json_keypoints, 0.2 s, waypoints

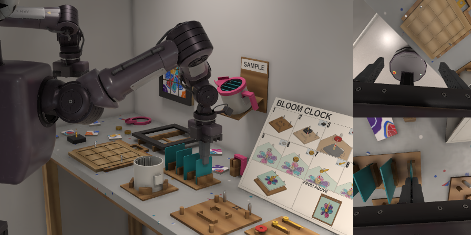R 415 -480 81, 0 0 -100, -65 -76 0, 1. L 512 -14 233, 0 0 -100, 0 -100 0, 110. Base. Camera -1056 -718 652, 94 21 -28, 21 -98 0
{"right": {"points": [415.4, -479.4, 201.4, 421.9, -471.5, 81.3, 408.2, -487.7, 81.4]}, "left": {"points": [512.1, -13.9, 352.8, 512.2, -78.7, 232.7, 512.2, 51.3, 232.9]}, "base": [0.0, 0.0, 0.000]}

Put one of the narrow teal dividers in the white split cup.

{"right": {"points": [415.6, -479.7, 207.1, 421.9, -472.1, 87.1, 408.8, -487.5, 87.1]}, "left": {"points": [512.4, -14.1, 352.6, 512.5, -78.9, 232.5, 512.5, 51.1, 232.7]}, "base": [0.3, 0.0, 0.000]}
